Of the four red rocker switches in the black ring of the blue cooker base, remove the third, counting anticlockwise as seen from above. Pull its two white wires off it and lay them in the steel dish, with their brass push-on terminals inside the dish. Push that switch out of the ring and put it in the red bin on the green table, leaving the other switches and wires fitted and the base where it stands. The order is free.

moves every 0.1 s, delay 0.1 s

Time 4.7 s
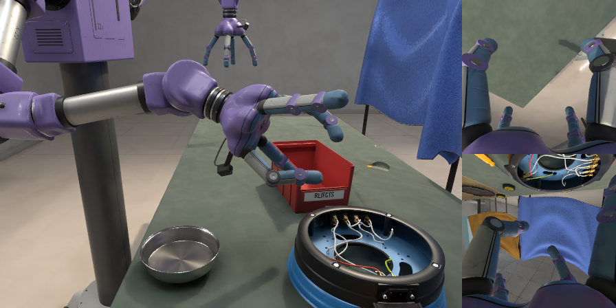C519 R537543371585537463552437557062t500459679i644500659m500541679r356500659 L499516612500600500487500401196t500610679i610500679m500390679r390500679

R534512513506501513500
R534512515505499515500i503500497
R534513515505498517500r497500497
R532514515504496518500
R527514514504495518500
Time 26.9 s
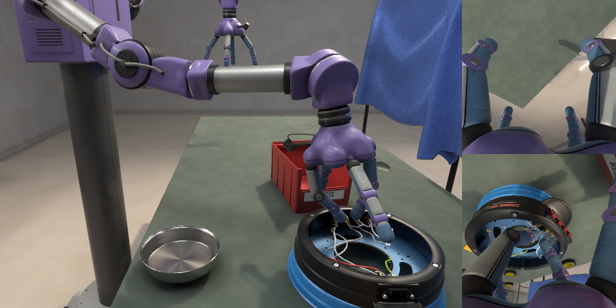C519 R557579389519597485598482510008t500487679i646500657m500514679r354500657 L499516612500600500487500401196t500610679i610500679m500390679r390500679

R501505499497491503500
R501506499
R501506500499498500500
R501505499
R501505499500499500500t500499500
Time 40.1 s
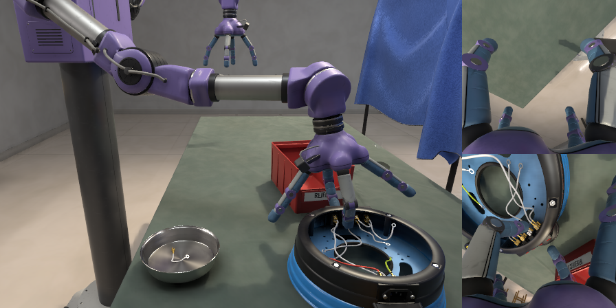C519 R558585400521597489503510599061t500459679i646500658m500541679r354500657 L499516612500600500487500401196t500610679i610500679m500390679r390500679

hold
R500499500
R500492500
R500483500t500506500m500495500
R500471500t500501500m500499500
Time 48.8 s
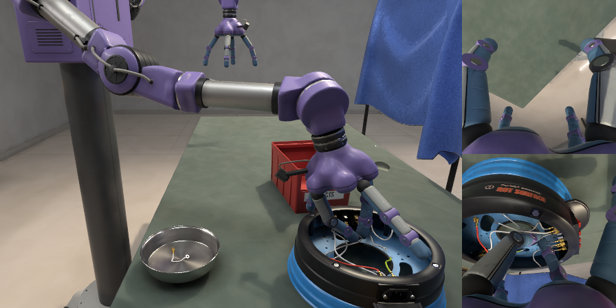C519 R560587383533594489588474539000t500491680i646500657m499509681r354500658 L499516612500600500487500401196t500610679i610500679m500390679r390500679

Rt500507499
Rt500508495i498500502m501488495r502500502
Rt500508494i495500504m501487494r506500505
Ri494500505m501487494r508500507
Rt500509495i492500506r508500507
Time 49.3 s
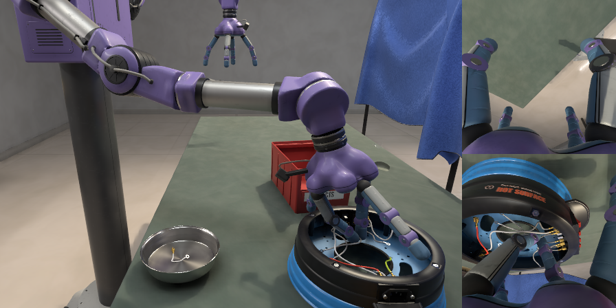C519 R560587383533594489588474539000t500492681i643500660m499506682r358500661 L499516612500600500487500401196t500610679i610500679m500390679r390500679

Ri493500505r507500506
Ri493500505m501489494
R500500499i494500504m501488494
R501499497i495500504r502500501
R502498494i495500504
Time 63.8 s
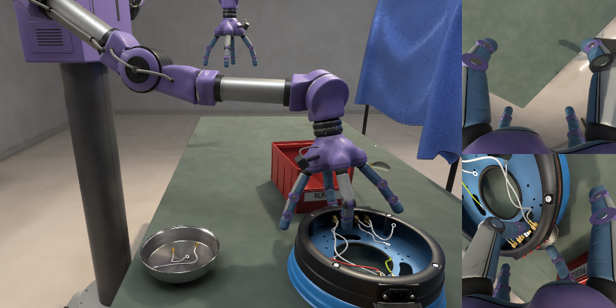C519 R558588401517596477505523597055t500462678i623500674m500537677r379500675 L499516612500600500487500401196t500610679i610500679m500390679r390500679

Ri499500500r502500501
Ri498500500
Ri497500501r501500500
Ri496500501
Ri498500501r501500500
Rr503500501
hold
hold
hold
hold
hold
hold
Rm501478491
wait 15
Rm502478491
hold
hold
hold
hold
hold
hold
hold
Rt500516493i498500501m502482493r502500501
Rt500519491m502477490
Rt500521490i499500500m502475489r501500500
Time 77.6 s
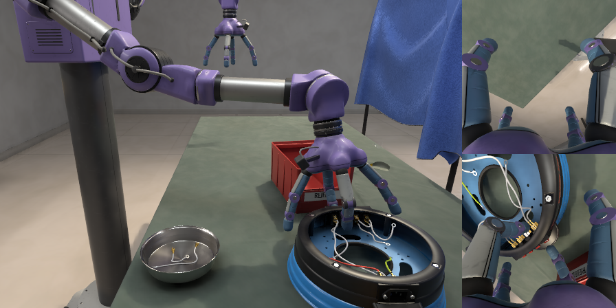C519 R559588401517596477505523597054t500462678i615500677m500536677r384500677 L499516612500600500487500401196t500610679i610500679m500390679r390500679

Rt500518491m500471485
R499502500t500505499i495500502m500486494r505500502
Rt500499502m500493498
Ri498500501m501494499r502500501
Ri501500499m501496499r499500499
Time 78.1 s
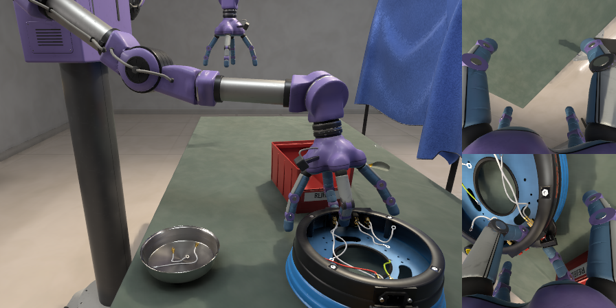C519 R559589402517596477505522597033t500473674i612500679m500526674r388500679 L499516612500600500487500401196t500610679i610500679m500390679r390500679

Rt500501500i503500499m501500500r497500499
Rt500500501i502500499m501501501r498500499
Rt500501500i500500501m500500501r500500501
R500501499t500499499i498500501m500501500r502500501
Rt500498499m500503500
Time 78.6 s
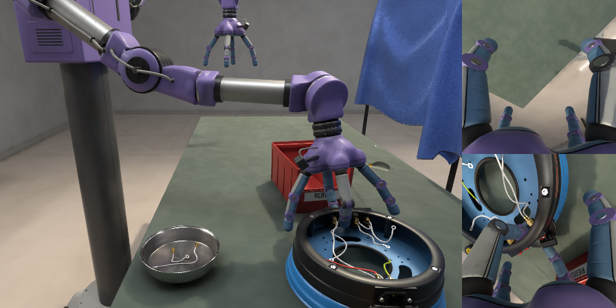C519 R559589402517596476505523597035t500471676i614500678m500526674r386500678 L499516612500600500487500401196t500610679i610500679m500390679r390500679

R500500499t500495500m500505501
R500499499t500484503i516500492m501519504r484500492
Ri524500487m501523505r476500487
R500498499t500488503i523500487m501518504r477500487
R500498498i519500487m500508502r481500487
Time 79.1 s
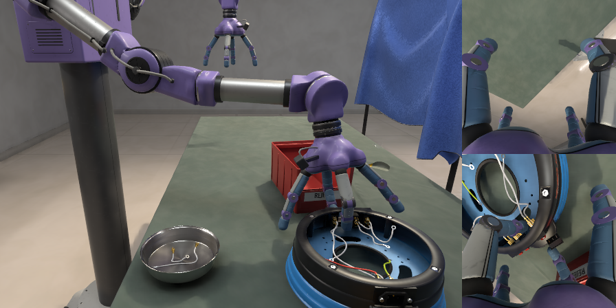C519 R558589401517596476505524597068t500456678i629500670m500544677r371500670 L499516612500600500487500401196t500610679i610500679m500390679r390500679

R500498498m500501501r490500492
R500498498t500499500i508500493
R500496499t500499500i505500496r495500496
R500493499
R500488499i502500498
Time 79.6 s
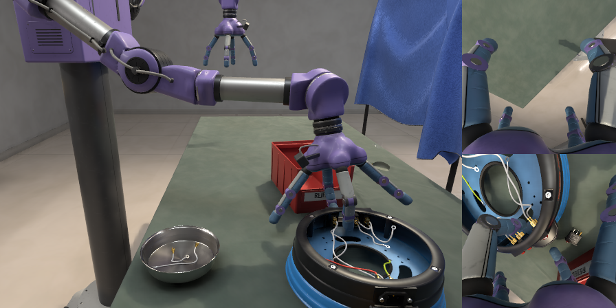C519 R558587401517595476505524597075t500453679i644500659m500548679r360500662 L499516612500600500487500401196t500610679i610500679m500390679r390500679

R500482500r497500497
R499474501501500500500
R498467502503500500500t500504500m500495500
R497472503505501501500
R496482504505501501500t500504500m500495500
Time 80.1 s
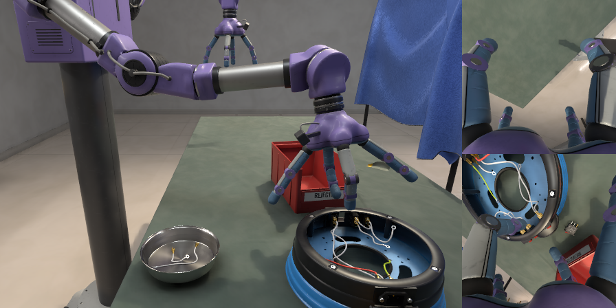C519 R558574401518596478506521598072t500454679i646500658m500546679r354500658 L499516612500600500487500401196t500610679i610500679m500390679r390500679

R498492503t500504500m500495500
R499498501502500500500t500502500m500496499
Rt500509497i495500504m500486495r505500504
Rt500503499i500500501m500495498r500500501
R498500500500500501500t500503501i501500499m500498501r499500499
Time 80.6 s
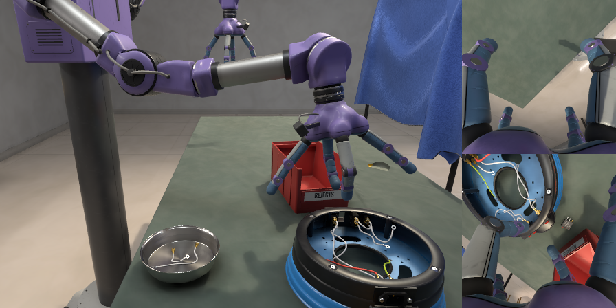C519 R557571402517597482506517598053t500462677i644500659m500535677r356500659 L499516612500600500487500401196t500610679i610500679m500390679r390500679

R489500501501500503500t500507502m500496503
R478501502502499505500t500509501
R465502503503497507500t500507497i498500502m500489496r502500502
R455503504504496509500t500503500i501500500m500497500r499500500
R449503504504496511500t500506498i498500502m500490496r502500502
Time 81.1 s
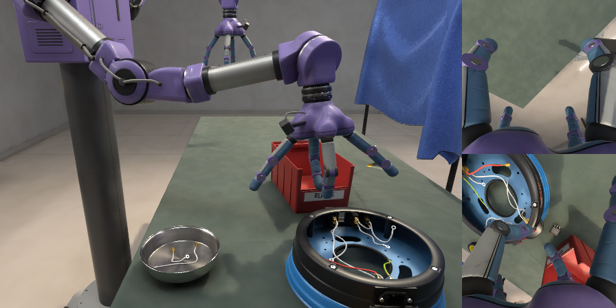C519 R545572404510598485502514599037t500471677i645500658m500528677r355500658 L499516612500600500487500401196t500610679i610500679m500390679r390500679

R448503504505496512500t500513495i493500506m500483492r507500505
R450505505505496513500t500501500i499500500m500499500r501500500
R452510506505496513500t500495503i505500496m500508504r495500496
R459521509506496514500i505500496r494500495
R468532510506496514500t500496502i503500497
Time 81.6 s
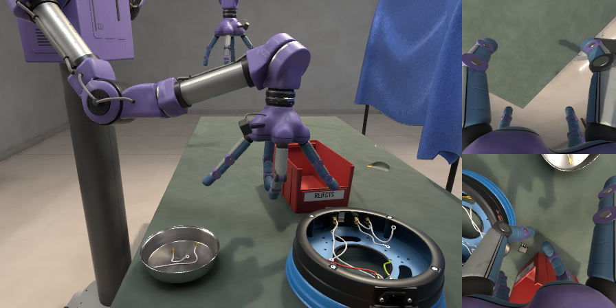C519 R521574407494599492494508600027t500475677i640500663m500522676r361500664 L499516612500600500487500401196t500610679i610500679m500390679r390500679

R482534508504497510500i504500496r495500496
R492529504502499506500
R498521502
R500514501
R500507500
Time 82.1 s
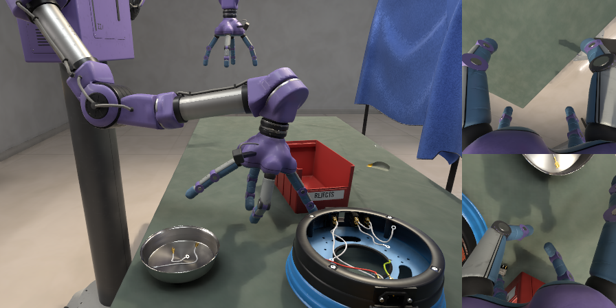C519 R511589410479598498489500599038t500471679i646500658m500529679r354500658 L499516612500600500487500401196t500610679i610500679m500390679r390500679

hold
hold
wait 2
R500502501
R500503501
R500504501
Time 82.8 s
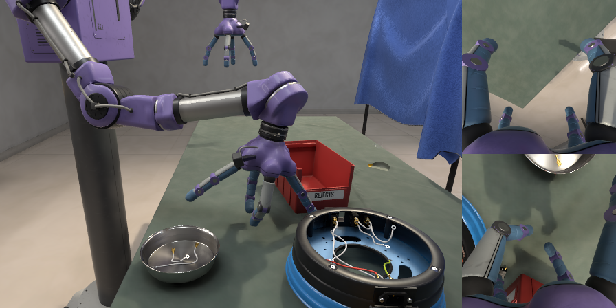C519 R511591410479598497489500599038t500471679i646500657m500529679r354500657 L499516612500600500487500401196t500610679i610500679m500390679r390500679

R500503500
R500502500
R500502500
R500503500
R500503500
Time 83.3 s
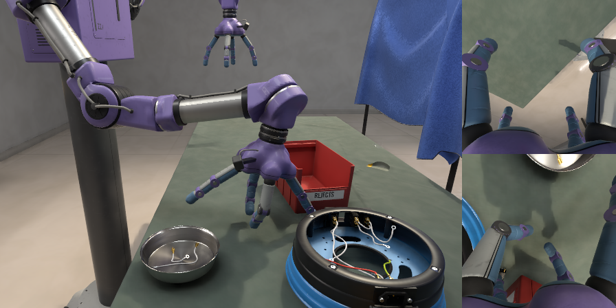C519 R511592410479598497489500599038t500471679i646500657m500529679r354500657 L499516612500600500487500401196t500610679i610500679m500390679r390500679

hold
R499503500r501500501
R500500500
hold
R500500500500500501500r501500500
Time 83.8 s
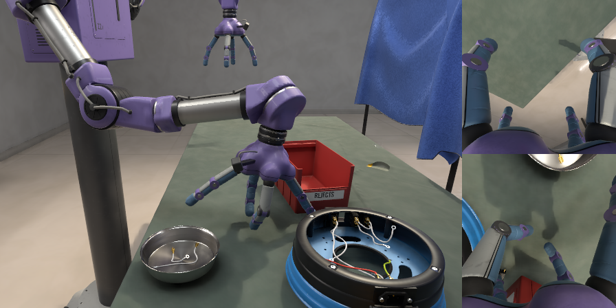C519 R511593410480598497489500599038t500471679i646500657m500529679r353500657 L499516612500600500487500401196t500610679i610500679m500390679r390500679

hold
Rr501500500
Rr502500502
Rr502500502
R500502500
R500503500r502500502
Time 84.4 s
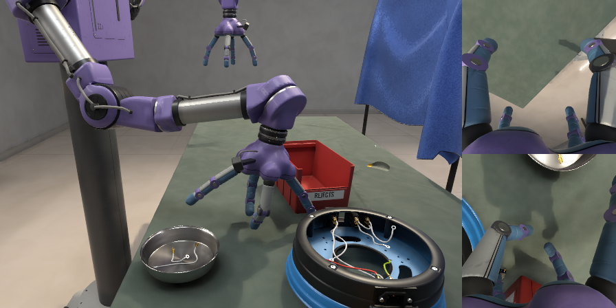C519 R511593410480598498489500599038t500471679i646500657m500529679r354500657 L499516612500600500487500401196t500610679i610500679m500390679r390500679

R499503500
R497503500r503500503
R493502501500501501500r502500502
R488502501500502502500
R483501502500503502500
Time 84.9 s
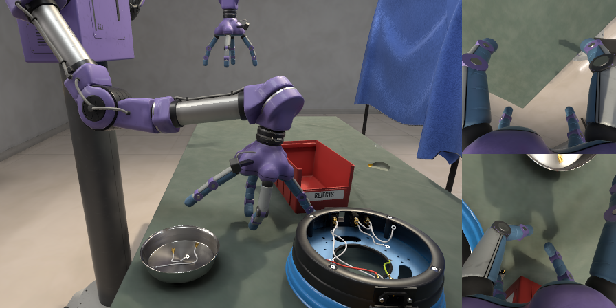C519 R510593410481598498490500599038t500471679i646500657m500529679r353500656 L499516612500600500487500401196t500610679i610500679m500390679r390500679

R479501502500504502500r504501503
R477501502500504502500r504501504
R478500502500504501500r500501500
R479500503500504501500r498500499
R480500503500504501500
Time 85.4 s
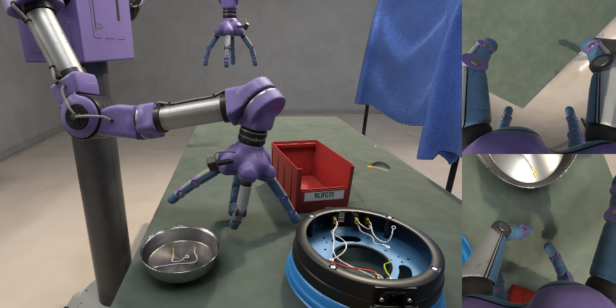C519 R499593412480598499496501600038t500471679i646500657m500529679r355501659 L499516612500600500487500401196t500610679i610500679m500390679r390500679

R481500502501503501500r497499498
R484501501501503501500r499499499
R489501501
R493498501
R497493500500501500500r498500498
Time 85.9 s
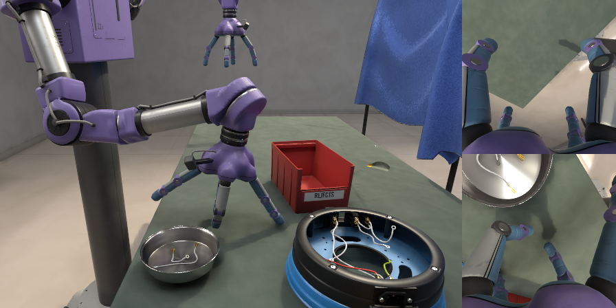C519 R490594413480598500502501600038t500471679i646500657m500529679r355500659 L499516612500600500487500401196t500610679i610500679m500390679r390500679

R503487499500500499500
R513481499500497498500
R524480499500494496500
R536485499500492494500
R543492499500491493500
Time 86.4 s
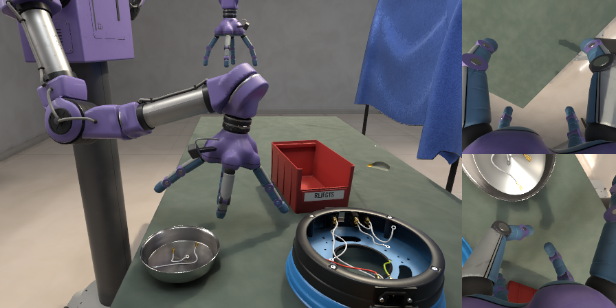C519 R495586412483599499498501600038t500471679i646500657m500529679r356500659 L499516612500600500487500401196t500610679i610500679m500390679r390500679

R547497500499491492500
R545500500499492492500
R541501500499492493500
R534501500499494494500
R525501501499496495500
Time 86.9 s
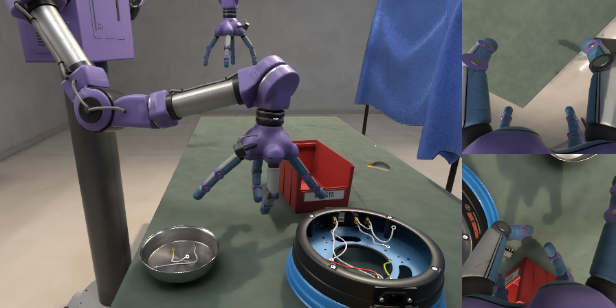C519 R518584412495600497483502598038t500471679i646500657m500529679r356500659 L499516612500600500487500401196t500610679i610500679m500390679r390500679

R516501500499497496500
hold
hold
hold
hold
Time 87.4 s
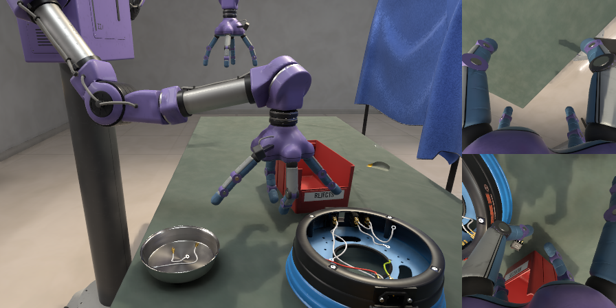C519 R526585412499600497478503598038t500471679i646500657m500529679r356500659 L499516612500600500487500401196t500610679i610500679m500390679r390500679

R497502499500501503500
R494503499500503507500
R491506499500504512500
R489509499500505514500
R491514499499504511500
